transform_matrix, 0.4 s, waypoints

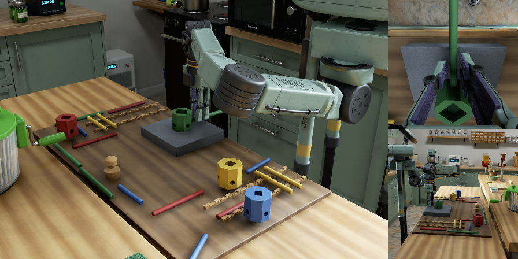R 329 -396 75, 0 -1 -100, 24 97 0, 23. Base. Camera 1347 369 621, -72 -55 -43, -61 80 -1
matrix: -0.970 0.243 0.002 0.329 0.243 0.970 -0.006 -0.396 -0.003 -0.005 -1.000 0.075; gripper: 0.023
base: 0.000 0.000 0.000

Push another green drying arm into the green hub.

matrix: -0.971 0.239 0.002 0.336 0.239 0.971 -0.006 -0.396 -0.003 -0.005 -1.000 0.117
